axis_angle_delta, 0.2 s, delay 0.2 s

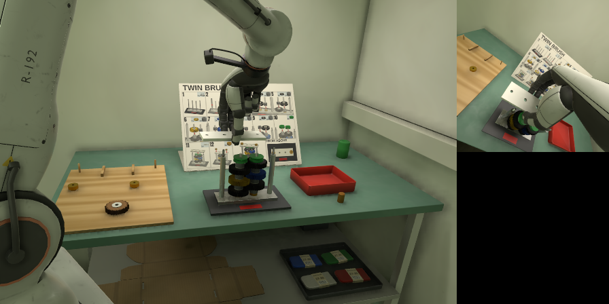R 625 159 195, 0 1 -100, 54 84 1, 51, tips 21 31 176, 34 102 178, 9 103 178, -14 61 79, -31 60 72. Base. Camera 8 -399 459, 69 63 -36, 69 -72 5

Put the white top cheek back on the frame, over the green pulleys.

position: 2.1 -4.4 -1.6; rotation: -0.96 0.27 -0.12 0.6; gripper: 3.6; thumb: 0.1 1.8 -0.3; index: -0.1 -0.9 -0.2; middle: -0.1 -0.9 -0.2; ring: 0.0 0.0 0.0; little: 0.1 0.0 0.0
base: 0.0 0.0 0.0
